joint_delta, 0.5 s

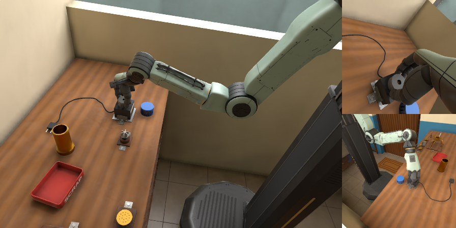R joints -7 15 92 -28 -83 49, 658 -10 80, 0 0 -100, 72 -70 0, 38, tips 20 26 149, 31 84 150, 8 84 150, -13 50 68. Torso joints 742. Camera 332 671 704, 13 -73 -67, -95 -28 11

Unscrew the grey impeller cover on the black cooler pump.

R591461555749615066485t503537488i498480495m500482494r500500500
